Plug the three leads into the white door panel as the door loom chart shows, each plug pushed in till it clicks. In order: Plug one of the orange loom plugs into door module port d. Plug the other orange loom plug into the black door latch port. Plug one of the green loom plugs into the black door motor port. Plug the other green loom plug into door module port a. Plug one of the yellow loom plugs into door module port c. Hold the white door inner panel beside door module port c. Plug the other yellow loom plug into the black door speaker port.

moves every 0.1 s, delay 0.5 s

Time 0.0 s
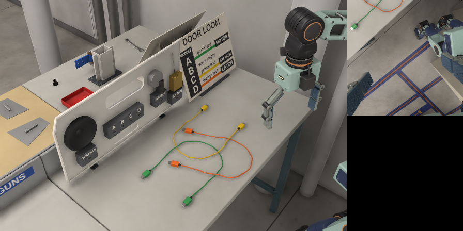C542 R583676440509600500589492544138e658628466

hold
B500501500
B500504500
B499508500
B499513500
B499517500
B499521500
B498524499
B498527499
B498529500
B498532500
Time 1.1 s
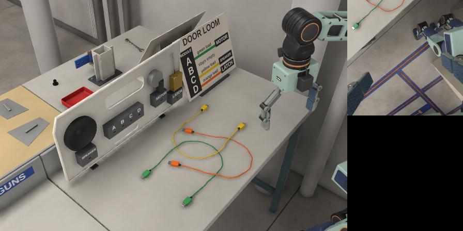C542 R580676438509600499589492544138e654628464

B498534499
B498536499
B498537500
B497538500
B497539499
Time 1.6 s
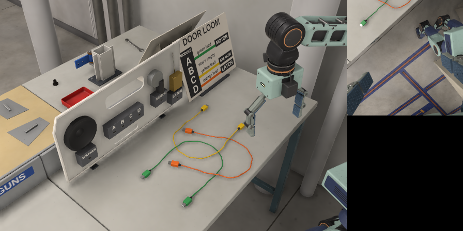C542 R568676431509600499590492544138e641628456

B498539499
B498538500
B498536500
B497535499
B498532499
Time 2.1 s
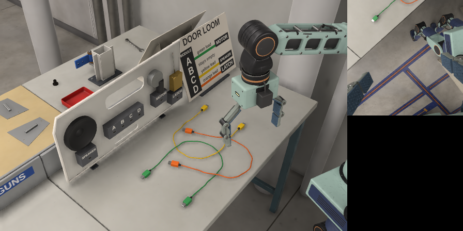C542 R550676421509600499590492544138e624628445

B498531500
B498528500
B498525500
B499521499
B499518499
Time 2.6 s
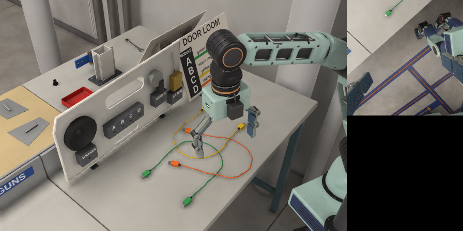C542 R533676410509600499590492543138e607628435

B499514500
B499510500
B500505500
hold
hold
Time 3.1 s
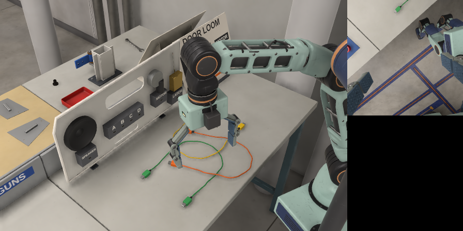C542 R521676404509600500590492543138e596628429

hold
hold
hold
R499509509502497501460
R498520519503494502460
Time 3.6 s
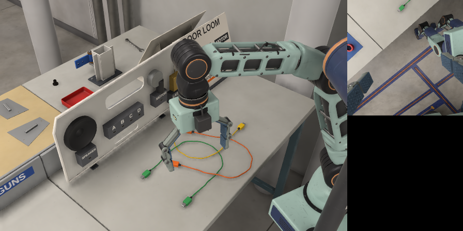C542 R518676402509600499590492543138e593628428

R496529529505492504460
R495535535506490505460
R495540540507488505460
R495543543507487506460
R494543544507487507460
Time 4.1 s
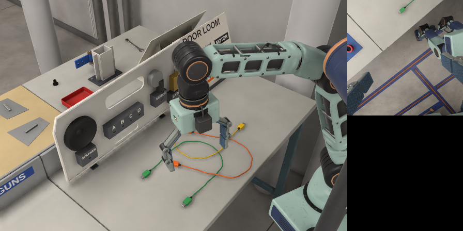C542 R518680406508600502588492547130e595627428

R494544544507487507470
R494544544506487508500
R494544543506487508500
R494543543506488508500
R494544543505488509500
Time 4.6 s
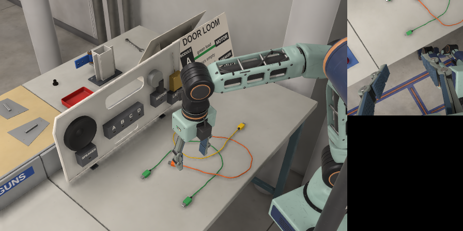C542 R515702427496599514577494564060e604624430

R494545544505487509500
R494543543505487509500
R493545543504487509500
R493544543503488509500
R494544543503488510500
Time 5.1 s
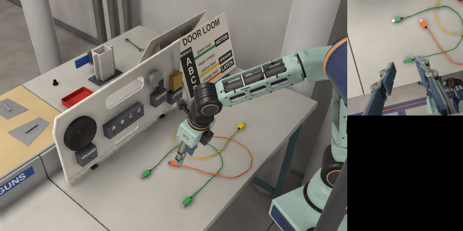C542 R511726451477595521560496580045e607624432

R494544543503488510500
R494543539502489509500
R495541533501491508500
R497536522501494505500
R498528512501497503500
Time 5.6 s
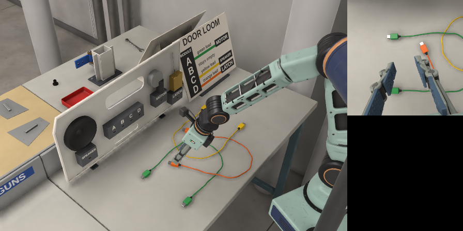C542 R508750475457588520540498592045e598627443

R498515504
hold
R500500500500500500500
hold
hold
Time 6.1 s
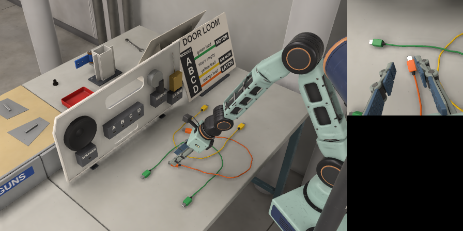C542 R506770489445582515526500596045e586637460

hold
R500502501
R500504503
R500506503
R500505503500499500500
R500505502
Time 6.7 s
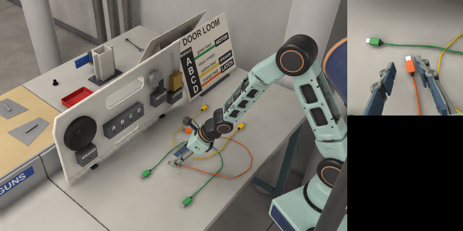C542 R506771489445582515526500596045e585638460

R500505502500500500492
R500505502
R500505502
R500505502
R500505501
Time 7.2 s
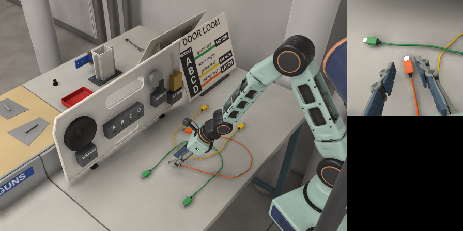C542 R506774491445582515525500597045e583640462

R500505500
R500505499
R500504499
R500503500
R501503501
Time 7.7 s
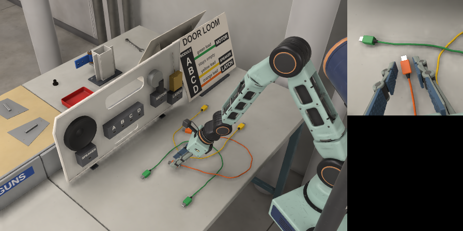C542 R506777492445582515526500597037e581642463

R500500500
R500500500
hold
hold
hold
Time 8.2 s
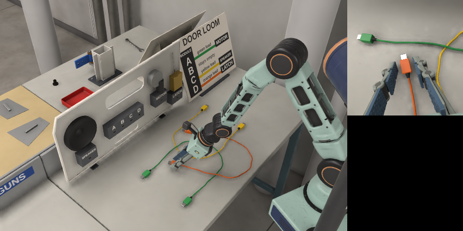C542 R506778492445582515526500597036e580643463

hold
R502500500
R504499500500500500494
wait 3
R500500500500500500470
hold
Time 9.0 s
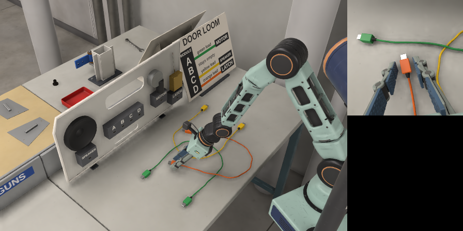C542 R506778491445582515526500597037e580642463

hold
hold
R500498501
R499484502500501500500
R496468504500503500500
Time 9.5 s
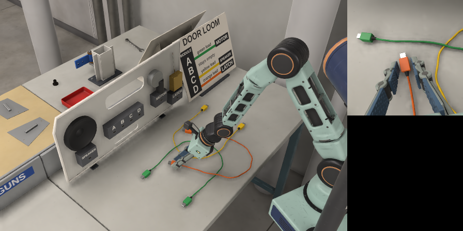C542 R507778491445582515526500597020e580642463

R487457510500508500500
R477454519500513500500
R469457526500518500500
R465461530500521500500
R462468531500520500500
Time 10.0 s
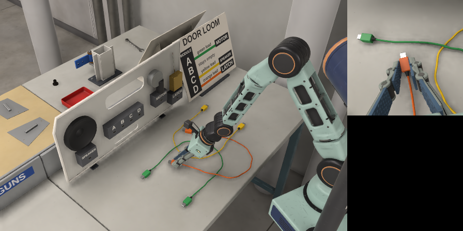C542 R507774492445582516527500596019e585638462

R463476531501516500500
R469486527501509501500
R477494520501504501500
R487499512
hold
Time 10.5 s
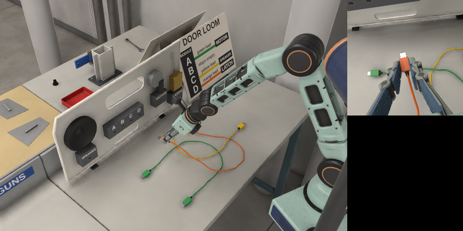C542 R494753502451582528551500586019e586635454

hold
hold
hold
R500500503
R499499505
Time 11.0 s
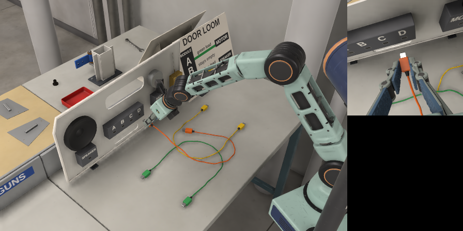C542 R479746515456582536564500577019e576642455

R498499506
R498499505
R499499505
R499499506
R498499506
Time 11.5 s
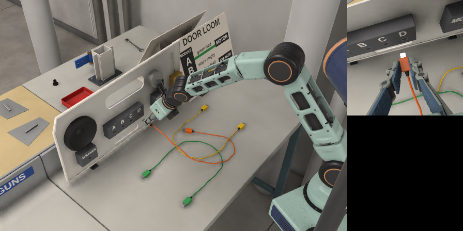C542 R479746515456582536563500577019e576641455

R497499505
R497499505
R497499505
R497500504
R496500503
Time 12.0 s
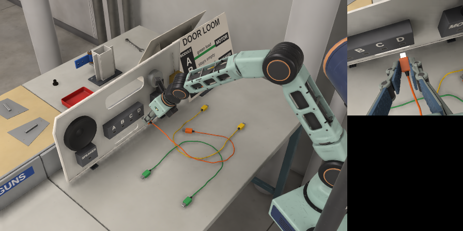C542 R478745518456582536563500577019e576643458

R495500504
R495500504
R496500504
R496500504
R496500504
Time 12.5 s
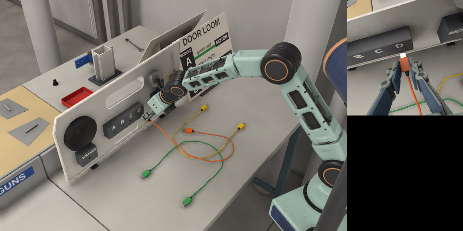C542 R477745521456582536563500577019e575644459

R495500505
R494500506
R494500505
R493500507
R491500508
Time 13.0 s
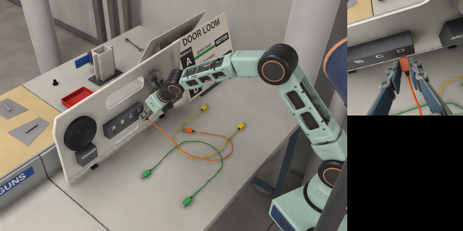C542 R474745522456582536563500577019e573646461

R490500509
R491500508
R489500509
R498502501500500500500
R499501501501500502500
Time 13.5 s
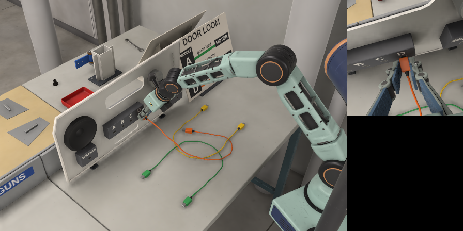C542 R473745523457583536563500577019e572648462

hold
hold
hold
hold
R500500500500500500500
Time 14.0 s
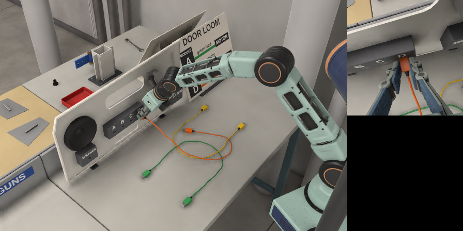C542 R473745524457583535564500577019e572648462

hold
hold
hold
R500501500500500500510
R500501500500500500509
hold
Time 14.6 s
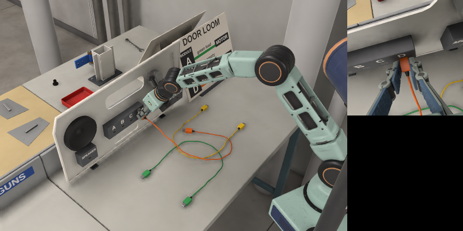C542 R473745524457583536564500577019e572648462

hold
R500499500
R504490497501500501500
R510478492501499501516
R520470489501497500500
R530469490500494500500
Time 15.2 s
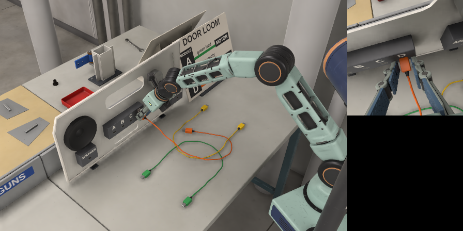C542 R473745524457583536564500577028e572648462

R539484501500491500500
R547504516499488500500
R549517525499486500500
R551520528499486500500
R550521526499486500500
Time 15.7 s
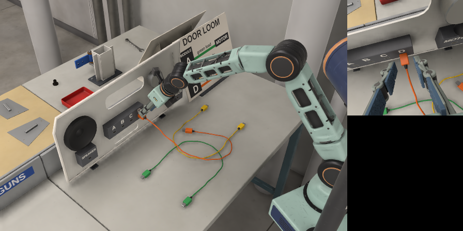C542 R481734520454582535560500580044e583639459

R548523526500486500500
R540532523500489500500
R530544517499492500500
R516550509499495500500
R507550504
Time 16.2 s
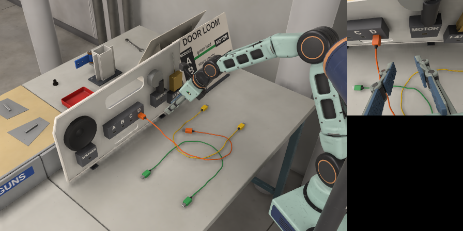C542 R507741532447582523539500592044e606637475

R501540500
R499531499
R500518500
R500507500
hold
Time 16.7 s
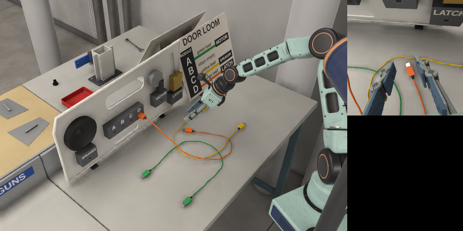C542 R520764539445582515527500596044e617651494

hold
hold
R501502500500498500500
R502504501501495500500
R503505502501494500500
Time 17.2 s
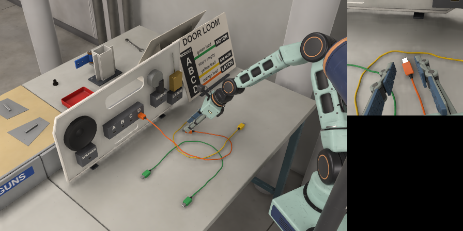C542 R520773539445582515527500596044e615655497

R502504501500494500492
R502504500500495500500
R502505500500496500500
R501505501500497501500
R501506501
R500506499
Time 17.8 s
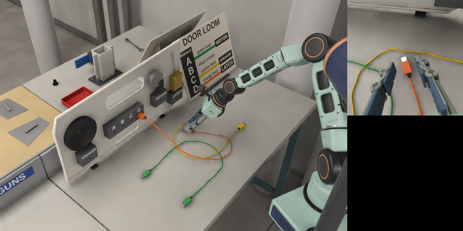C542 R521774539444582512520499598044e618659500

R500505499
R500504500
R500504500
R500503500
R500503500
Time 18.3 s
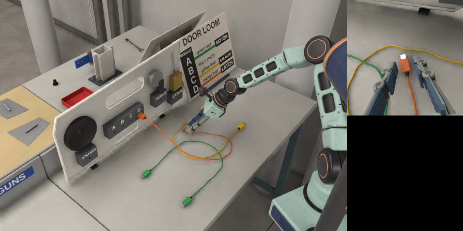C542 R522777540443582509515500599036e621662503

R500503500
R500503500
R500500500
hold
hold
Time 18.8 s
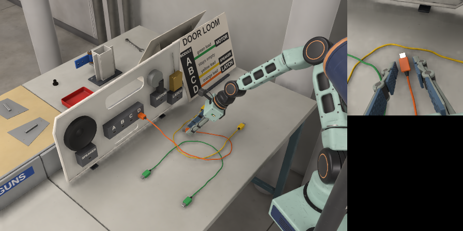C542 R522779539443582509515499599036e620663504

hold
hold
hold
hold
R500500500500500500464
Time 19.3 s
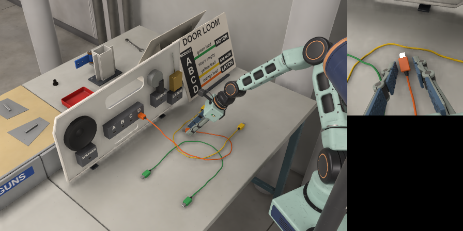C542 R522779540443582509515499599036e620663504

hold
hold
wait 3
R500497500
R500486501500501500500
R500475503500503500500
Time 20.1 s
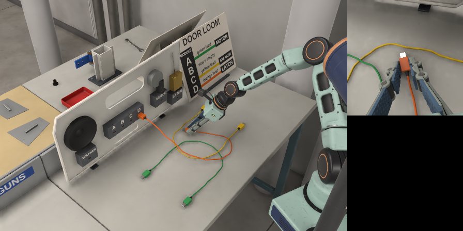C542 R522779540443582509515499599019e620663504

R502468511500511499500
R503468519499518499500
R502474525499524499500
R501484529500526500500
R495489532501524500500
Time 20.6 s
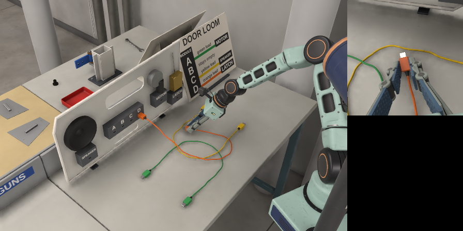C542 R522774540443582510517499599019e621660501

R490492532501520499500
R486494526501513499500
R485497518
R491500510
hold
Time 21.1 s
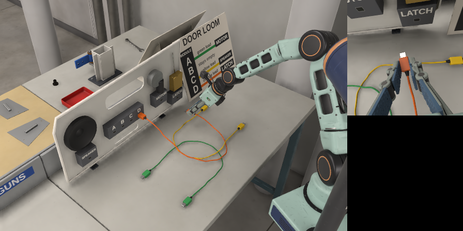C542 R522762554452582531555500584019e606647488

hold
hold
hold
hold
hold
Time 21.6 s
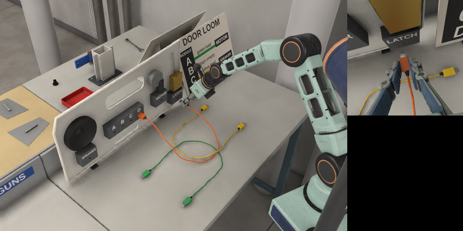C542 R516760562456582537564499577019e596650486

R499499503500501501500
R499499505
R499499506501500501500
R499499506
R498499505501500501500
R497500505
R496500504
R496500504
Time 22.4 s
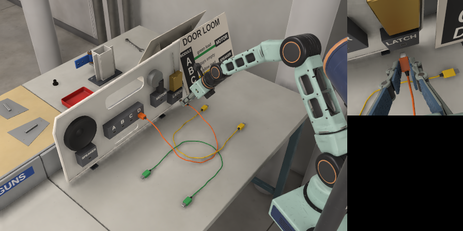C542 R516760564456582537564500577019e596650487

R496500504
R496500504
R496500504
R496500503
R495500504
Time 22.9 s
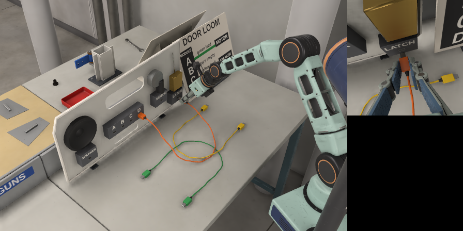C542 R515759566455581538564500577019e596652488

R494500505
R493500506
R493500506
R492500507
R491500508
